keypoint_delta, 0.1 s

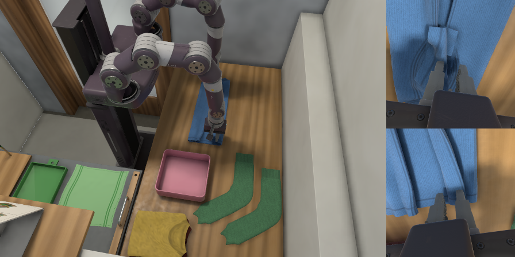R 88 1123 706, -1 100 0, 99 1 -15, 18. L 84 1115 1002, -1 100 0, -99 -1 17, 22. Base. Camera 1957, -1 83 56, 100 1 0

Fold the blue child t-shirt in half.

R498500501485497502485502501 L495501500489498505489502505 B500500500
